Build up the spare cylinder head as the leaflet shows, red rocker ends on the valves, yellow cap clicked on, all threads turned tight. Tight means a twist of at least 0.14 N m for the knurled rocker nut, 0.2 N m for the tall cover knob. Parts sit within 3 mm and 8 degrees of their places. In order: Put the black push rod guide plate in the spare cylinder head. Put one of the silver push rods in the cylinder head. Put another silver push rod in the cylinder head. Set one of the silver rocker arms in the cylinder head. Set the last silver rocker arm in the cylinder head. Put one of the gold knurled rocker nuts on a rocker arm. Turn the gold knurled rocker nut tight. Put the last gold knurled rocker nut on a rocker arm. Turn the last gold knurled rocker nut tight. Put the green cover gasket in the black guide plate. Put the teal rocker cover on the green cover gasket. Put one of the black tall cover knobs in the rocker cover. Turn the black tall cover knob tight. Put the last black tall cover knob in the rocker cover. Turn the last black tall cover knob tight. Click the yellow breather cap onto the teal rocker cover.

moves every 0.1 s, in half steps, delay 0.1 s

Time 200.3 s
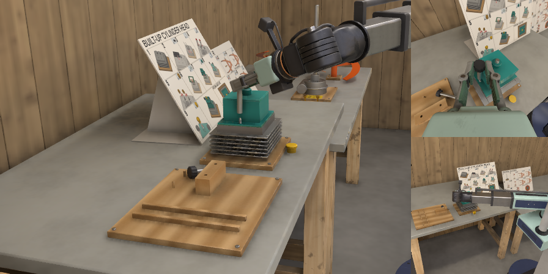C519 R521569543442541570576498565022e573545520

R500522500
R500522500500500498500
R500518500
R500514500
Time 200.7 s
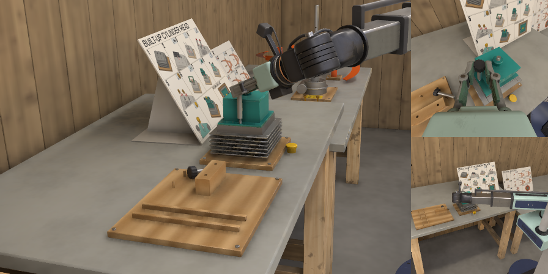C519 R521572544442542570576497565022e573548520

R500510500
hold
hold
R500504500500500500511
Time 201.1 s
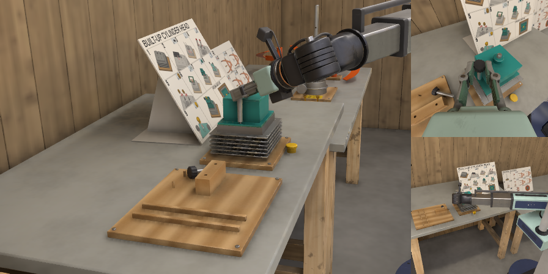C519 R521573543442542570576497565022e573548520

hold
hold
hold
hold
R500498500496500496500
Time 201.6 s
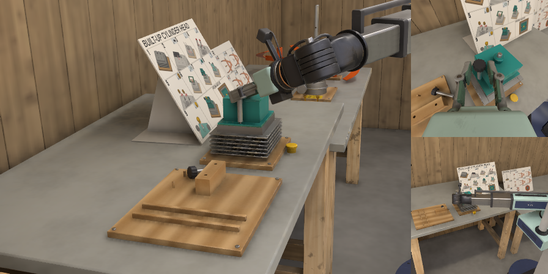C519 R521574543442542570576497565033e573549520

R500498500491500491500
R498498502481498483500
R498496502472498474500
R496496504461498467500
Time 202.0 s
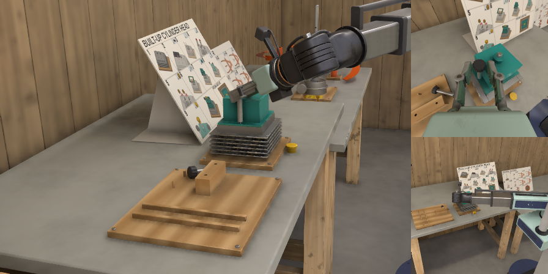C519 R521574544444549567576497565033e571544522

R498496504455498459500
R496496504449498456500
R496496502447496456500
R496496502447498456500
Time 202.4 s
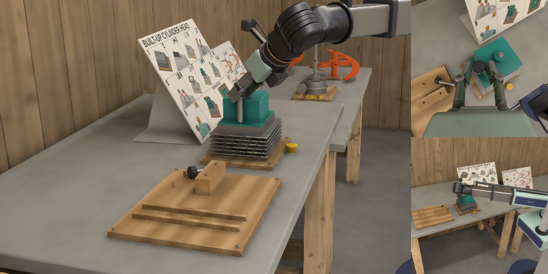C519 R521573544457574552574496567033e564531531

R496498502446498454500
R496498502446498454500
R496498502447498456500
R498496502449498460500
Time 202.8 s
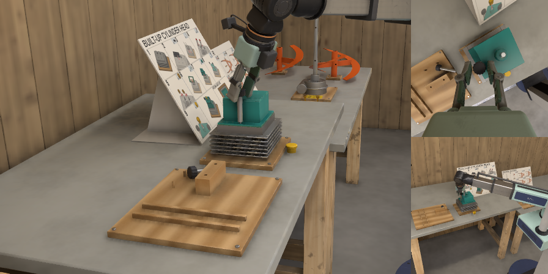C519 R520573545478594527573497568033e553522543

R498498502455498463500
R498498502466500471500
R498498502474500478467
hold
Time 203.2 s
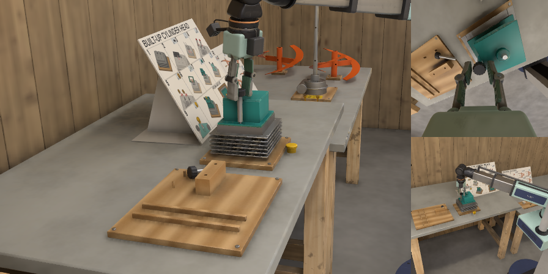C519 R520573545496600505572499569033e544519554

hold
hold
hold
hold
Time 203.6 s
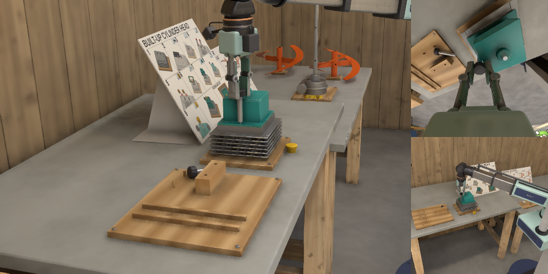C519 R520573545500600500572500569022e542519555

R500502500500516500500
R500502500500538500500
R500502500500576500500
R500502500500610500500
R500502500500634500500
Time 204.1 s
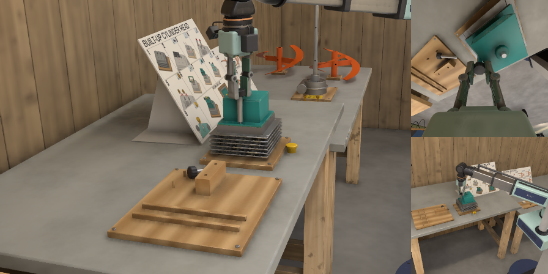C519 R520573545500600500587500550022e542519555

R500502500500644500500
R500502500500648500500
R500502500500650500500
R500500500500652500500
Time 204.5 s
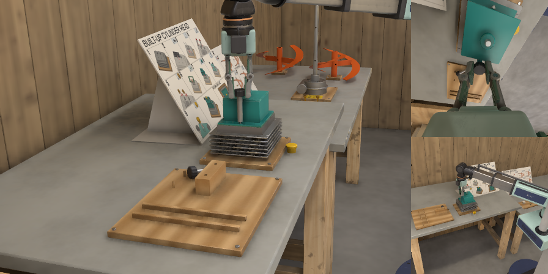C519 R520573545500600500597500476022e542519555

R500500500500652500500
R500500500500654500500
R500500500500652500500
R500500500500652500500
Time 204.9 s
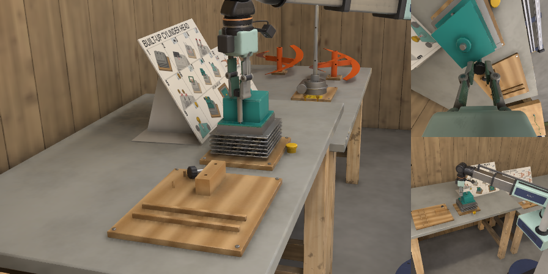C519 R520573545500600500549500413022e542519555

R500500500500652500500
R500500500502652500500
R500500500502652500500
R500500500502652500500
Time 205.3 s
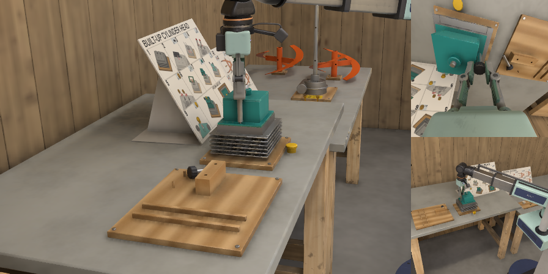C519 R520573545500600500470500404022e542519555

R500500500500654500500
R500500500500654500500
R500500500500652500500
R500500500502652500500
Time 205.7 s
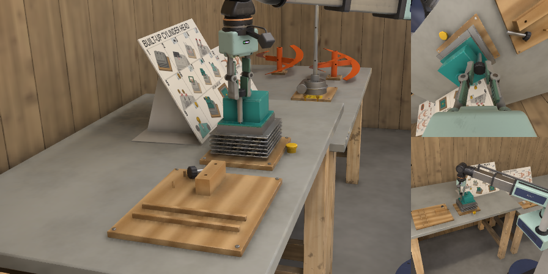C519 R520573545500600500410500457022e542519555

R500500500500652500500
R500500500500652500500
R500500500500648500500
R500500500500630498500
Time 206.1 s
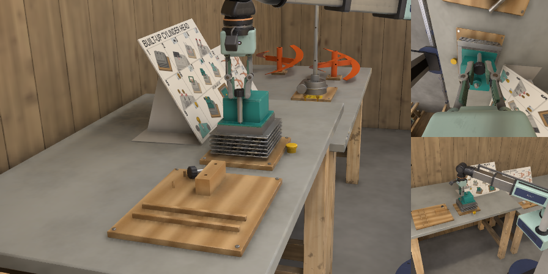C519 R520573545500600500404500526022e543519555

R500500500500604498510
R500500500500568500509
hold
R500500500500516500500
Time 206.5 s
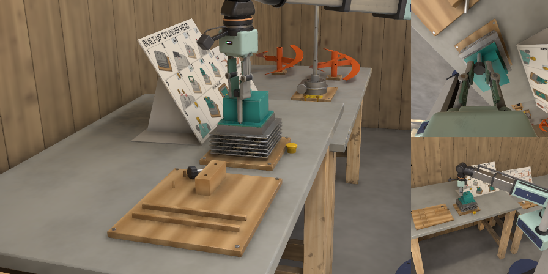C519 R520573545500600500438500579030e542519555

R500500500500502500500
R500502500500484498500
R500502500500462500500
R500502500500426500500
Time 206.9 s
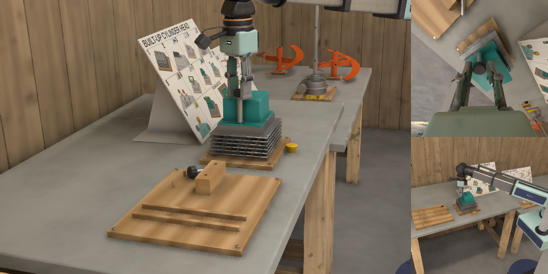C519 R520573545500600500438500578031e542519555

R500502500500390500500
R500500500500364500500
R500500500500352500500
R500500500500348500500
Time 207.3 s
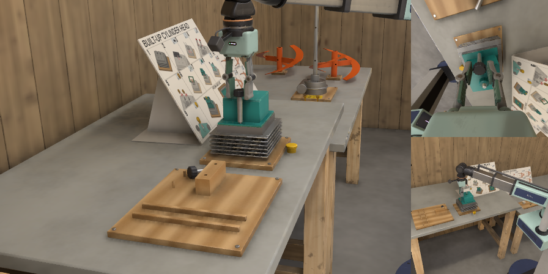C519 R520573545500600500405500533031e542520555

R500500500500346500500
R500500500500346500500
R500500500500344500500
R500500500500344500500
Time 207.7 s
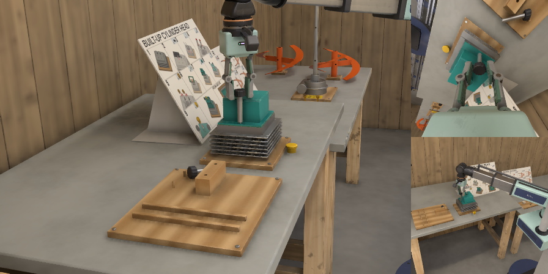C519 R520573545500600500412500453031e542520555

R500500500500344498500
R500500500500346498500
R500500500500346500500
R500500500500346500500
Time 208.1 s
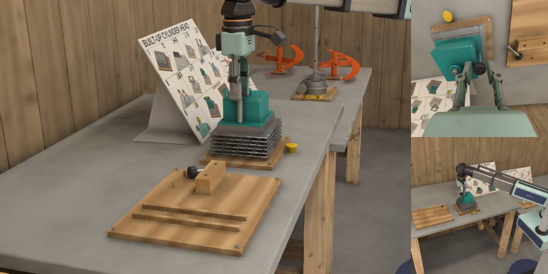C519 R520573545500600500466500406031e542520555

R500500500500344500500
R500500500500344500500
R500500500500344500500
R500500500500344500500
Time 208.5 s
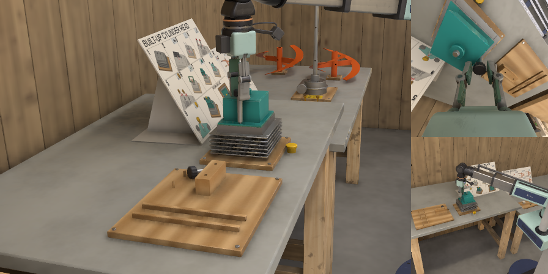C519 R520573545500600500556500417031e542520555

R500500500500346500500
R500500500500346500500
R500500500500346500500
R500500500500344500500
